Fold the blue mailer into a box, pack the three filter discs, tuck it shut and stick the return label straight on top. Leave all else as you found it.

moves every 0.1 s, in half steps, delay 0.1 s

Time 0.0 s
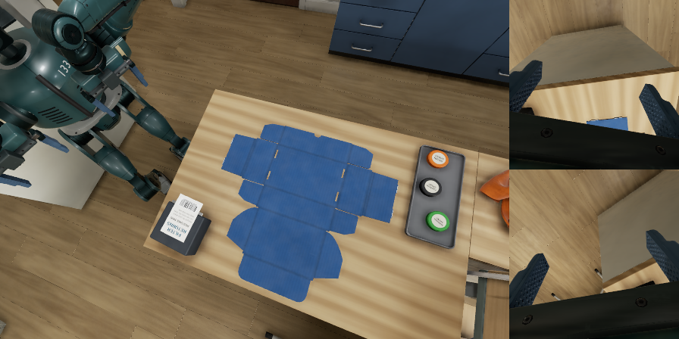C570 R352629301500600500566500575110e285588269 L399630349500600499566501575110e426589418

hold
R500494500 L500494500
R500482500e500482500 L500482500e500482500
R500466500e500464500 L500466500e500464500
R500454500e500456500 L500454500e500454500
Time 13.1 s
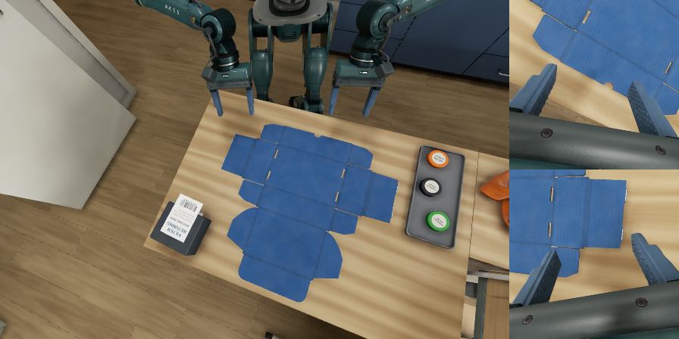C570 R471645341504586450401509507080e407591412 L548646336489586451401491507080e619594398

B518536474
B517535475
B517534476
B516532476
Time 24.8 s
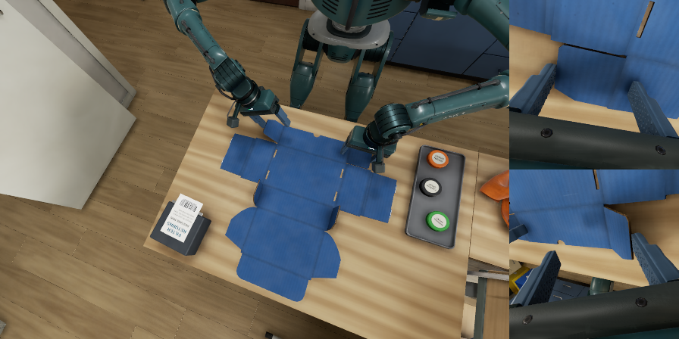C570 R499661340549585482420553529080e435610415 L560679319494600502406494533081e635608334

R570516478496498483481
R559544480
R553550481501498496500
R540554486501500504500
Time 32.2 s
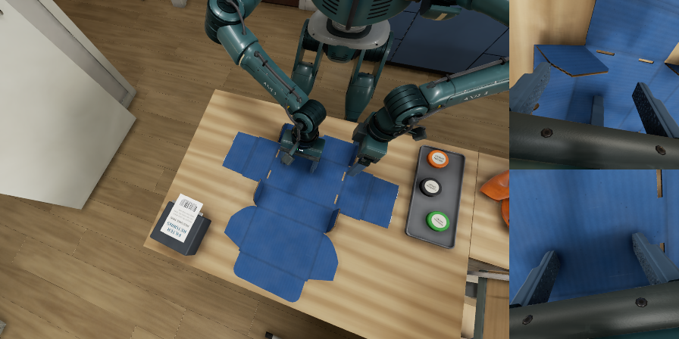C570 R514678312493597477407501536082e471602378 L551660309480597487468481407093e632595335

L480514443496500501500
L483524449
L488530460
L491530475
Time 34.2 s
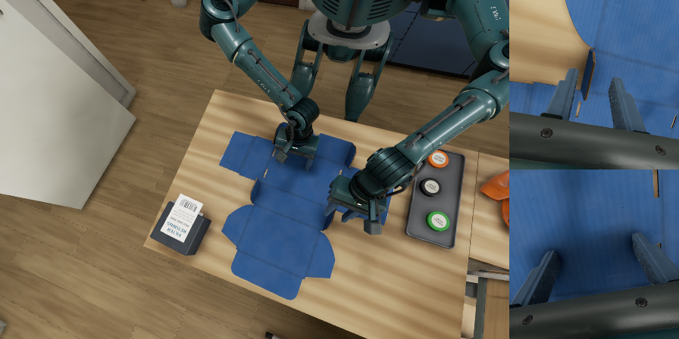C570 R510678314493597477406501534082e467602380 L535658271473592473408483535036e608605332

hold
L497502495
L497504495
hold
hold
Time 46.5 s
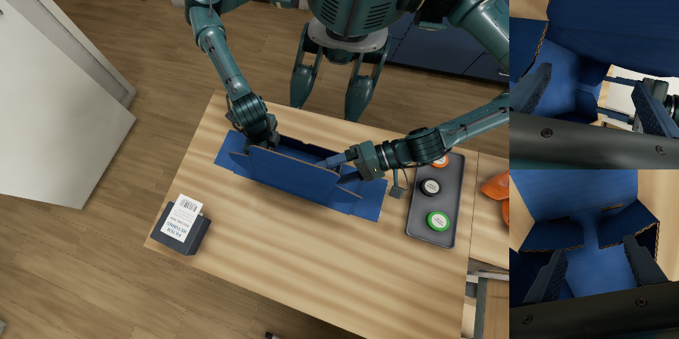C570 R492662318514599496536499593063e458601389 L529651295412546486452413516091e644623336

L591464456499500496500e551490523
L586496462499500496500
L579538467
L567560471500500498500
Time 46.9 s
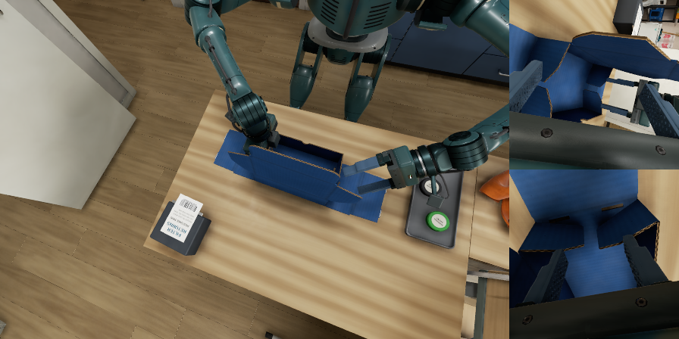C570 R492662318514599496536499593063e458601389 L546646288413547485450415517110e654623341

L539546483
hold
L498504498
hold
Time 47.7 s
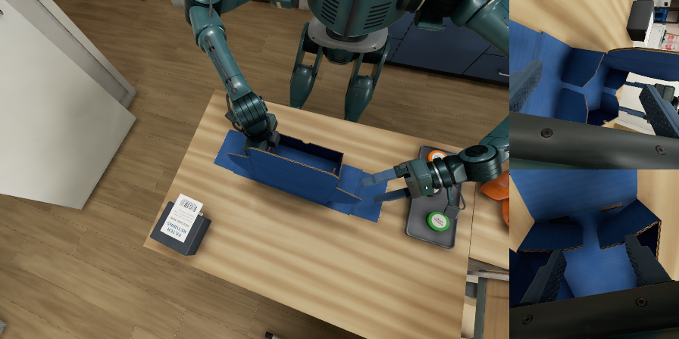C570 R492662318514599496536499593067e458601389 L556654285414548485450415517110e658628344

R485524508
R479524509
R479526509
R483526508
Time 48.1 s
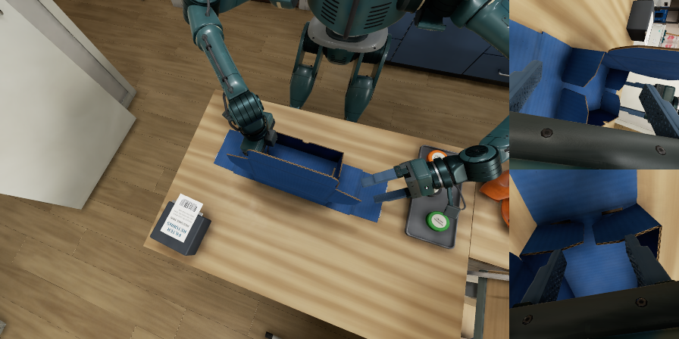C570 R490662319514599495536499593066e456601390 L556654285414548485450415517110e658628344

hold
hold
hold
R498526502 L493508507514480488460e502460498
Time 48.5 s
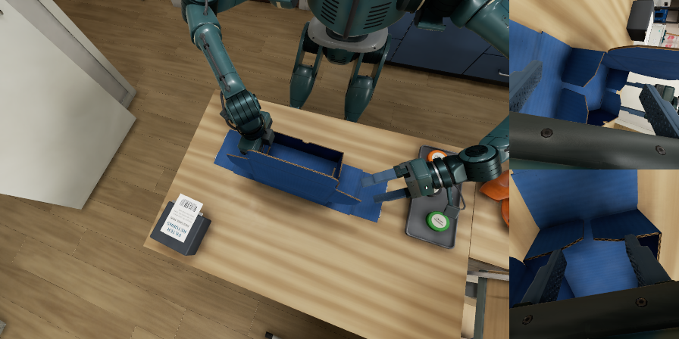C570 R489662319514599495536499593066e455601391 L556654285414548485450415517110e658628344

L488514514527462478460e496428497
R498528502 L485512518532454474460
L487516518534450473460
R498530502 L488518516536448471460
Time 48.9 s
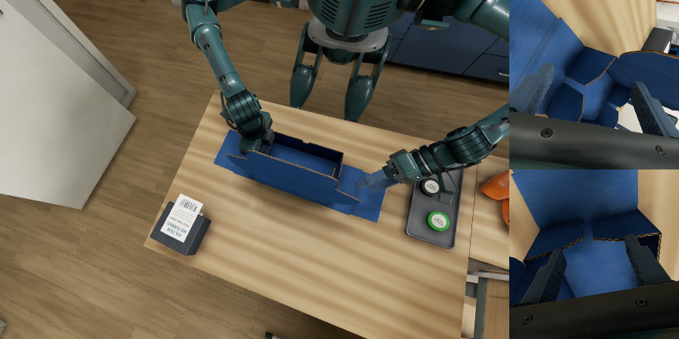C570 R489662319514599495536499593066e455601391 L553656288428564474437423486082e656617343

L486522514539442469460
L484528512541436465466
L484530510544432464500e400452476
L485534506545432464500e388464478
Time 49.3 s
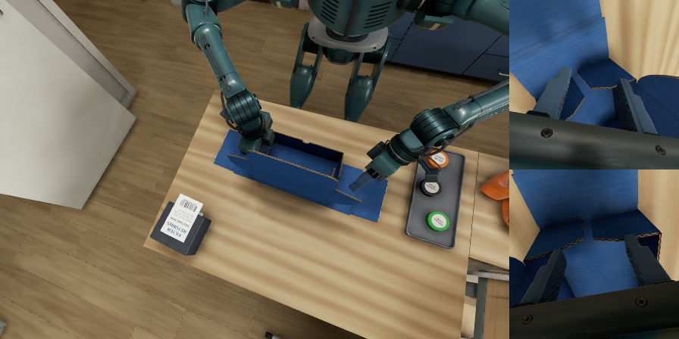C570 R489662319514599495536499593066e455601391 L550661292458586471439449439046e644604339

L483534506541442469500e395482483
L483534506532456476500
L477528507518472484500
L464518511
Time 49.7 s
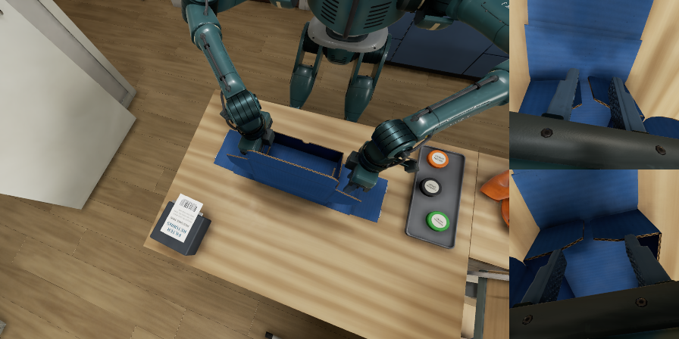C570 R489662319514599495536499593066e455601391 L547667294486598485462481410034e622599335

L455508516
L455502516
L460502514
L466502511502500500500
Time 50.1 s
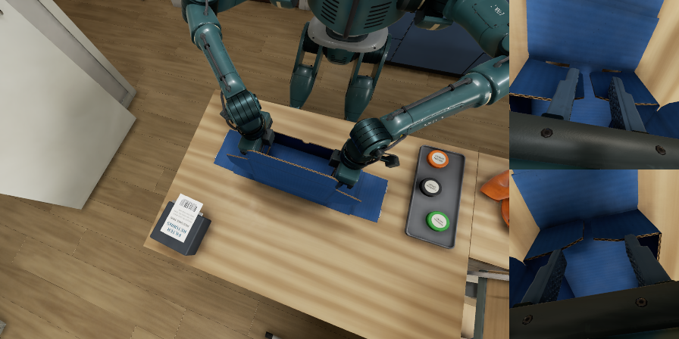C570 R489662319514599495536499593066e455601391 L538668297488598486464482408034e613600334

L490502501e492494503
L524500487500500500540
L548496476500500500540
L557492472500500500540
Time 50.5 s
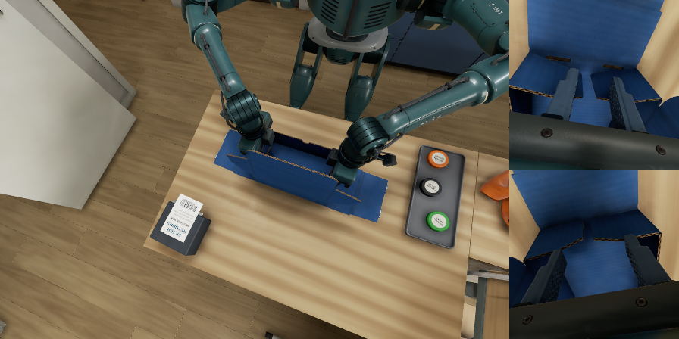C570 R489662319514599495536499593066e455601391 L539668297487598486464483408040e612600334

L554488473493524495540
L552486477482558487537e548488507
L547488478472580482500e547486509
L544494474470586482500e549492509
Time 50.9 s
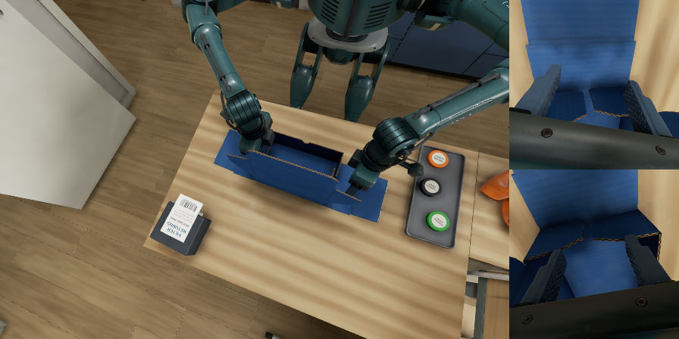C570 R489662319514599495537499593066e455601391 L553664292489597478433476430080e625598336

L539500467470588482500e548502507
L536508461470588482500e546508506
L530518460468588481500
L526526461468586481500
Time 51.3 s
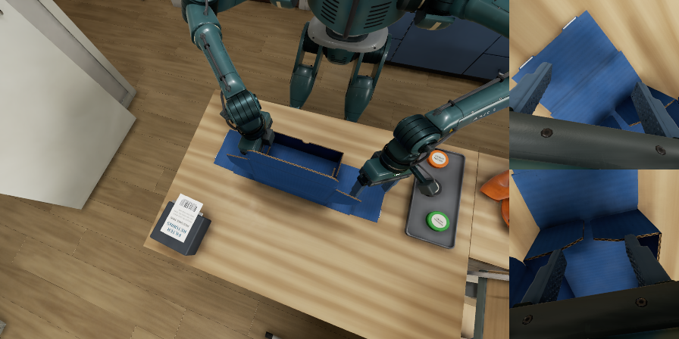C570 R489662319514599495537499593066e455601391 L560665286484593466404477483090e633598337

L518538470474574482500
L508548483480558487500
L499554494487536492500e507520497
L496552499494516497500e495514495
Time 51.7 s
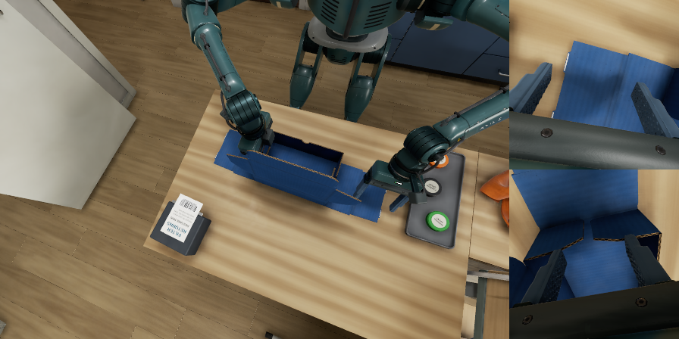C570 R489662319514599495537499593066e455601391 L564673281476588460407490535090e640604337

L496538499e493512495
hold
R498530502 L498514498
hold
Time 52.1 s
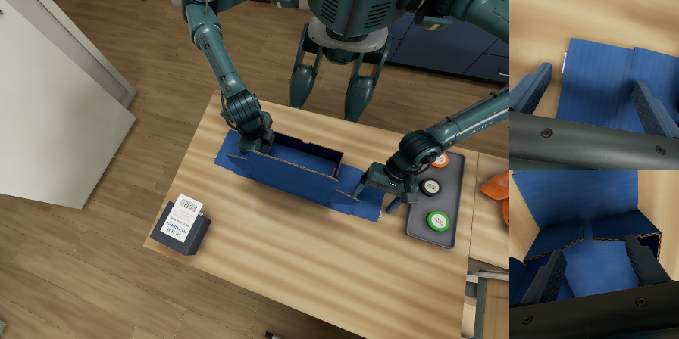C570 R489662319514599495537500593066e455601391 L563678281475587458408492538090e639606337

hold
L488514500504498501500
L475512505502498498500
L468510510
L470508510
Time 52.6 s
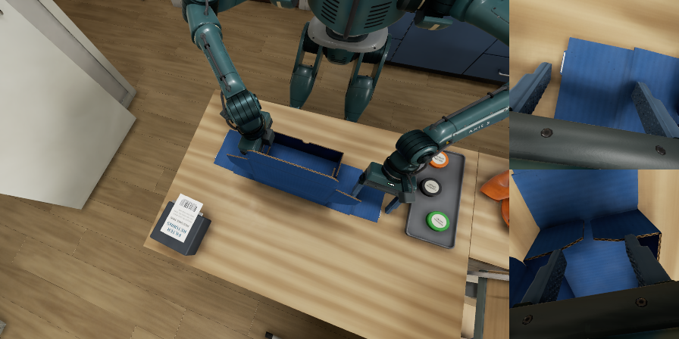C570 R489662319514599495537500593066e455601391 L562678281478588458407495537091e637606336

L481496505508500513500
L486474502514502530500
L488456502520502545500
L487448504525500554500
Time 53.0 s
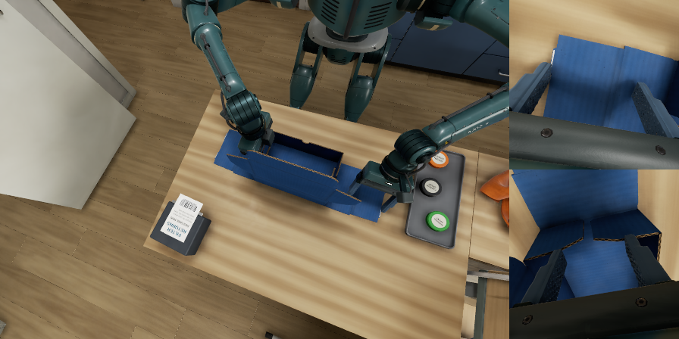C570 R489662319513599495537499593066e455601391 L560676282471587461408486537091e639607336

L485452504526500558500
L481456505526502560500
L479462507526502560500e540550516
L475466509524500556500
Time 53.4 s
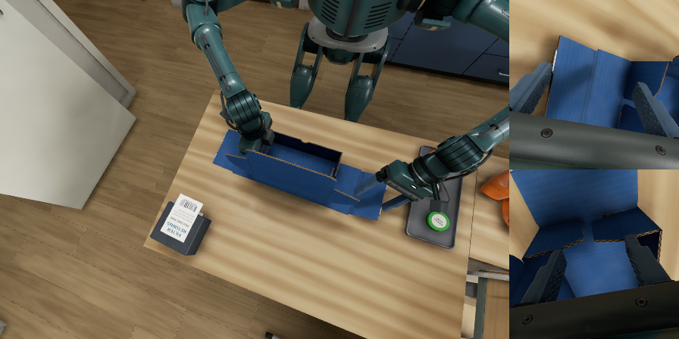C570 R489662319513599495537499593066e455601391 L560665282439575474421447532091e652615341

L468470510520500543500
L457476516514500528500
L444478522510502518500
L447472519505500511500
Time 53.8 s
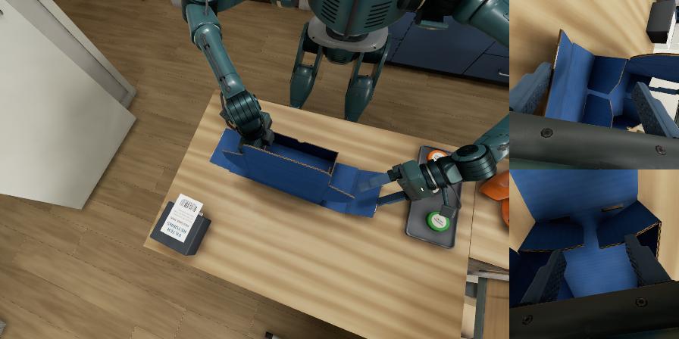C570 R489662319514599496537499593066e455601391 L555659284419556482441423524090e656622342

L449468519503500507500e477482489
L444466522503500505500e477478489
L442470522505500507500e475484488
L445474520505500511500e475492488
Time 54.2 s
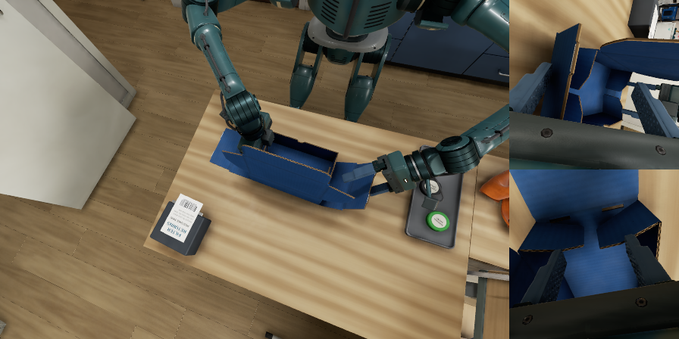C570 R489662319514599495537499593066e455601391 L544652288416552483446419522090e651619340

L449476519504500513500e479492491
L451472517505500511500
L453482518505500507500
L451500517
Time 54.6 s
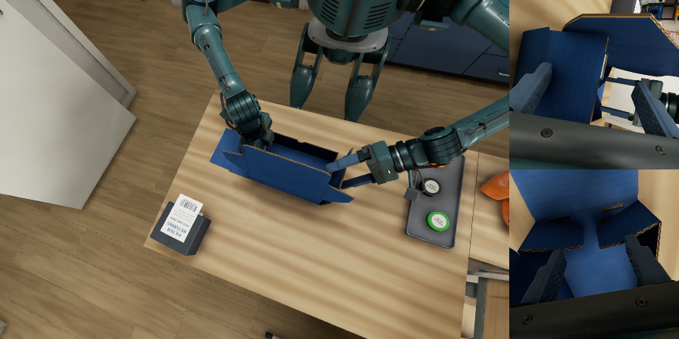C570 R489662319514599495537499593066e455601391 L533646293412546484452414519090e646616338

L460522514
L473540508500500500510
L509522493e506512501
L557486472501502496520e537504513
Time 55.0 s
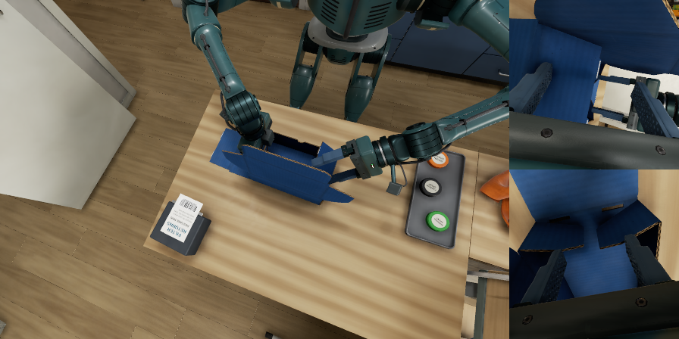C570 R489662319514599495537499593067e455602391 L525647296412544484454413519090e641616336

L589472458e555506522
L593486457499500496500e555512524
L584522461e549526523
L574556464e538536519
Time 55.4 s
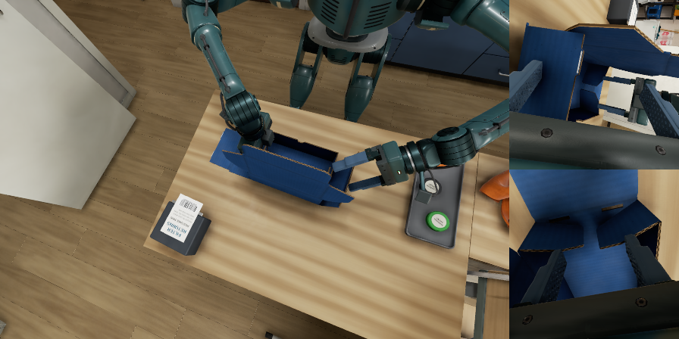C570 R489662319514599496537499593066e455601391 L540643290413546485451415520110e650617340

L550554475e524530514
L522528489e511514508
L503506496e504502503
Le500500500
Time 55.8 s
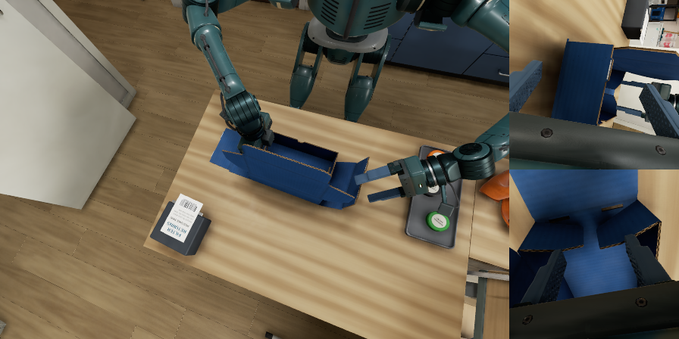C570 R489662319514599496537499593067e455602391 L552652285413547485451415520110e656623343

hold
hold
L494508499
R495528505 L471536504
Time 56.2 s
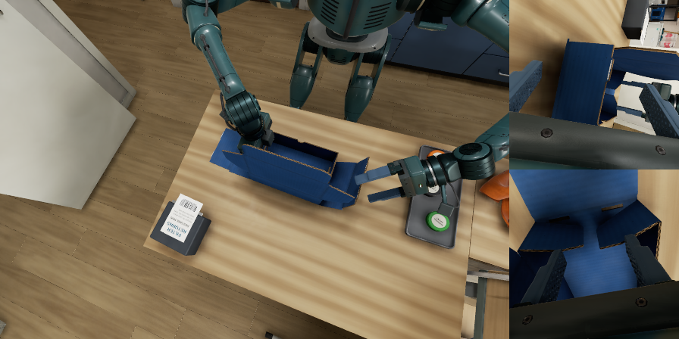C570 R489662319514599496537499593066e455602391 L552652285413547484451415520110e656623343

R491528507 L446558511
R485528508 L437542517505502509500e468540485
R480528511 L443504520508500517500e479540493
R480528509 L451482519511500524500e484542498
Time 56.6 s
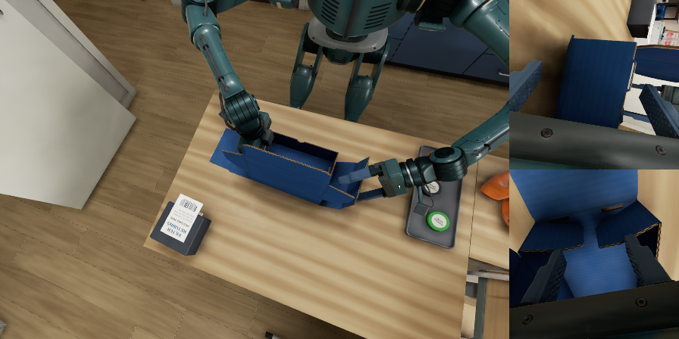C570 R488662319515599495536499593066e454602392 L541660288411543486455413518110e650630340

R484528510 L457470516512500528497e488550502
R489528507 L468474512514500530500e489560507
L477480507512500528471e490560511
L488490502508500517500
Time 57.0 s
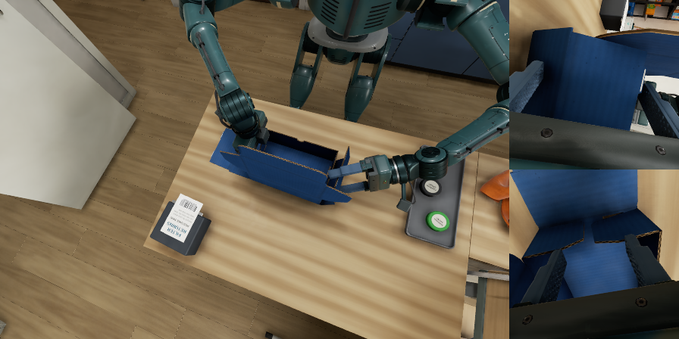C570 R486662320514599495537499593066e453602393 L534654291405528488471405511107e648638340

hold
L498500498500500502500
hold
hold
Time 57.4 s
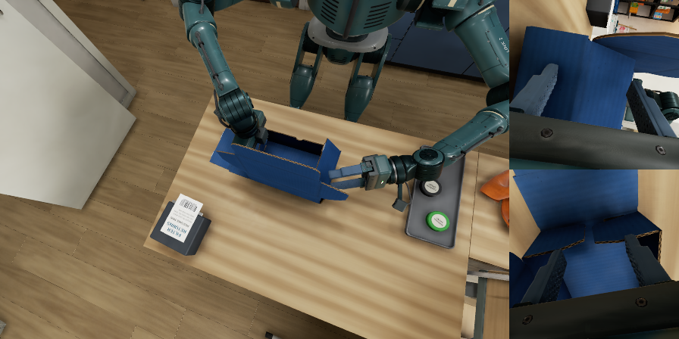C570 R485662320514599496537499593066e453601393 L533653292403520489479403509078e647643341

L496506499499500496495
L490520501491500477500e493472489
L485534504480500453495
L481532507473502436500
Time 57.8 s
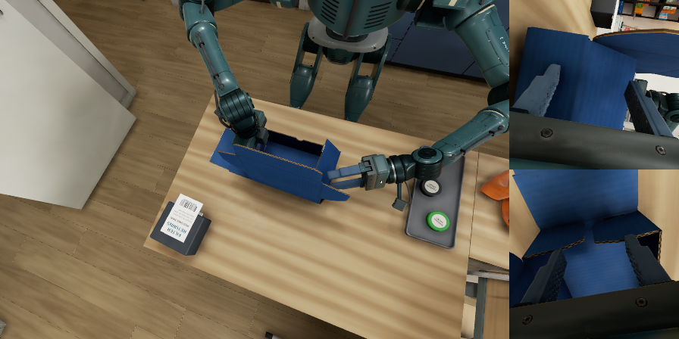C570 R485662320514599495537499593066e453601393 L532655292404527488472405512073e647641340

L481524505470500429496
L486522502470500427500
L488522500470500427500
L490526501470498427500e402420490
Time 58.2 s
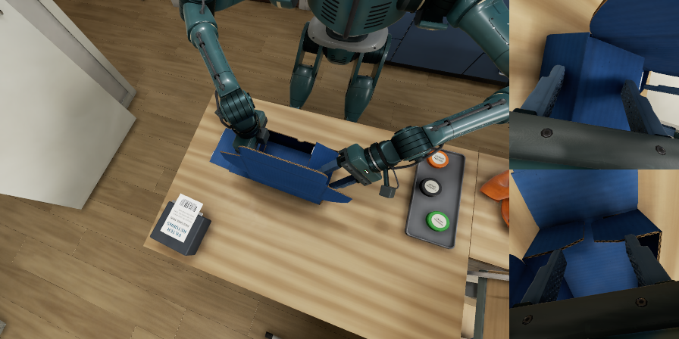C570 R486662320514599495537499593066e453601393 L529660294428566479431434529065e637619334

L492528499471498431491e395432497
L496534497474500440500
L498540498479500451491
L503544496489500466500
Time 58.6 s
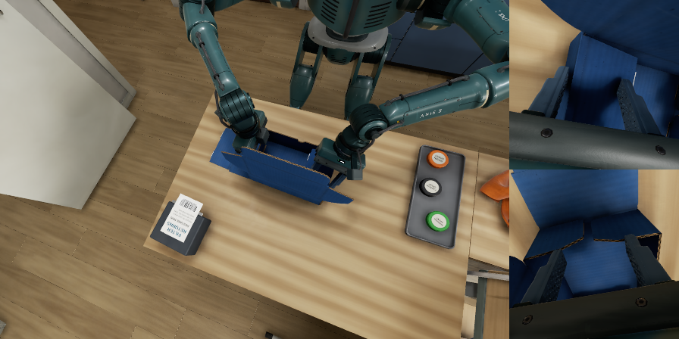C570 R486662320514599495537499593066e453601393 L527664294468587462409483537056e616605333

L504544499496500483489
L508544497
L506542499502502498490
L509528495502502498485
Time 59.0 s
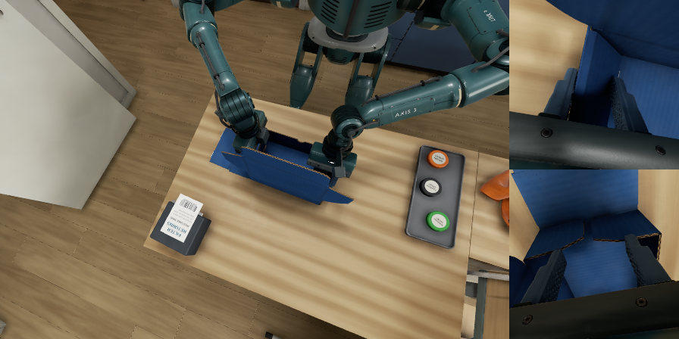C570 R486662320514599495537499593066e453601393 L529671293482588456407500537038e609605333

L509514495502500500490
L511510495502500500490
L515508494502500498490
L513508494503500496490
